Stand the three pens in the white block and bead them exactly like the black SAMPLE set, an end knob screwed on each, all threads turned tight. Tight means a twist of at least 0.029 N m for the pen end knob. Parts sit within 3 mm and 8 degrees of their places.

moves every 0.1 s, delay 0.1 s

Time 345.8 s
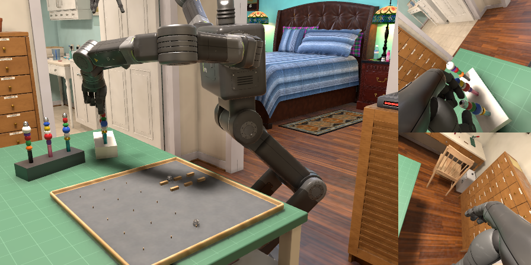C516 R404484668500600499404500473096t515488623i521606624m504606625r487607622l472604602e486467718 L422569549501600499537499407011t517472606i517434608m506457574r490460566l478461560e493508484

L502498499501464501500
L502498499501467501500e508468504
L502499499500469500500e503473507
L501499500500469500500e500491503
L501500499500469500500e497506500
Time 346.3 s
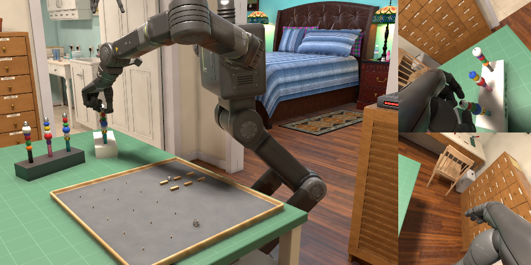C516 R404484669500600499404500473096t515488623i521606624m504606625r487607622l472604602e485467718 L423569549500600499585499447011t517472606i517434608m506457574r490460566l478461560e497496485

L501499498500467500500
L501499498500461500500
L501499500500456500500
L501499501500453500500
L501499500500451500500e469492531
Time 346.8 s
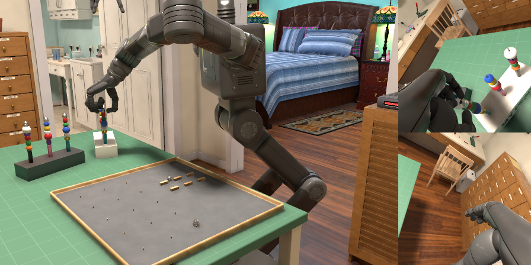C516 R404484668500600499404500473096t515488623i521606624m504606625r487607622l472604602e486467718 L423569548501600500599499514011t517472606i517434608m506457574r490460566l478461560e489496490

L502499500499449500500
L502499500499449500500
L502500500499457500500e474498533
L502500500500467499500
L502499499500481499500
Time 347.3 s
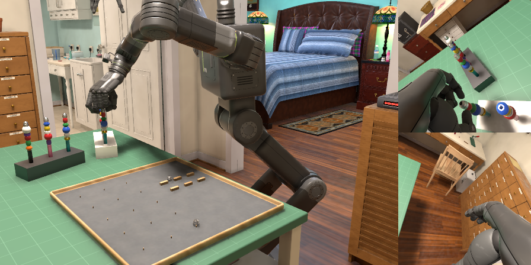C516 R404484669500600499404499473096t515488623i521606624m504606625r487607622l472604602e486467718 L423569549500600500556500583011t517472606i517434608m506457574r490460566l478461560e475494506

hold
hold
L501500500500500500500
hold
hold
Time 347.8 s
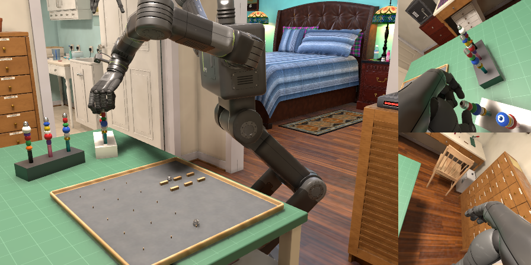C516 R404484668500600499404500473096t515488623i521606624m504606625r487607622l472604602e486467718 L424569549500600500546500589011t517472606i517434608m506457574r490460566l478461560e473495507

L501499499t500498500i500503500
Lt500495500i500505500
Li500505500
Li501505500
Li501505500
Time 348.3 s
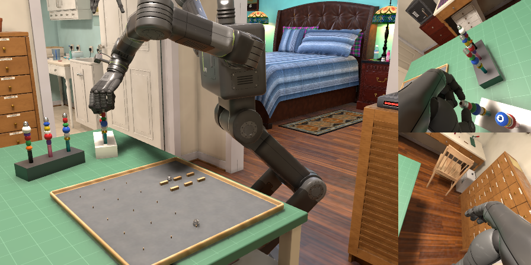C516 R404484669500600499404500473096t515488623i521606624m504606625r487607622l472604602e486467718 L424569549500600500546500589004t517468606i518439608m506457574r490460566l478461560e474495507

Lt500499500i501505500
Lt500500499i500502498
Lt501497498i501504497m500500497r500500497l501499498
Lt501494496i501506495
Lt501494497i501506497m500500497r500500497l501499497
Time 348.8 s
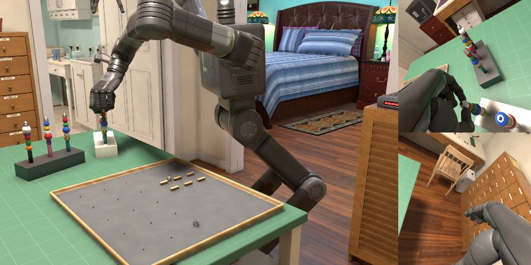C516 R404484669500600499404500473096t515488623i521606624m504606625r487607622l472604602e486467718 L424569549500600500546500589003t518467606i519442608m507457573r490460564l479461559e474495507

Lt500493497i501508497m500500497r500500497l501500497
Lt500495499i501506498m500500497r500500497
Lt500497500i501504499m500500497r500500497l500500498
Lt500498499i500503499m500500497r500500497l500500498
L501499500500501500500m500500497
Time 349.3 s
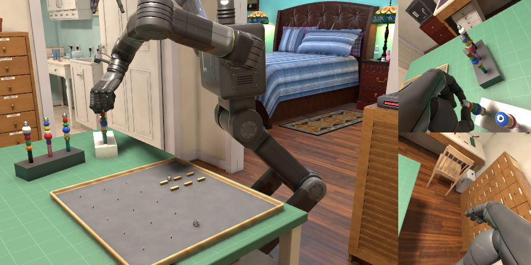C516 R404484669500600499404500473096t515488623i521606624m504606625r487607622l472604602e486467718 L424569549500600500546500589001t518466606i519442608m507457568r490460560l479460555e474495507

L501499499500510500500m500499498r500499498l500499498
L500499499500521500500l500499499
L500500498500534500500
L500500498500544500500e526498469
L500499498500548500500i501504498r499499500
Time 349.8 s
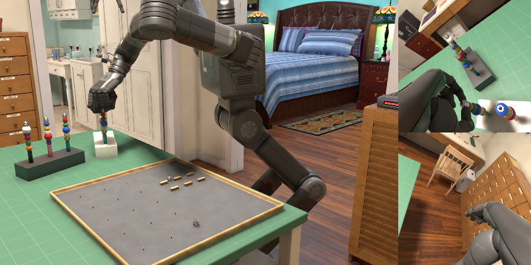C516 R404484669500600499404500473096t515488623i521606624m504606625r487607622l472604602e486467718 L423569549501600500575500566002t518466606i518442608m507456565r490459558l479459553e481494498

L500499499500549500500t500497498i501505497m500500499r499499499l500499499
L500499500501549500500t500496498i501506497m500499498e530508471
L500499500501549500500t500495498r500499499
L500499500501544500500i501507497r500499499l500500499e522501483
L500499500501538500500t500494497i502508496m500500499
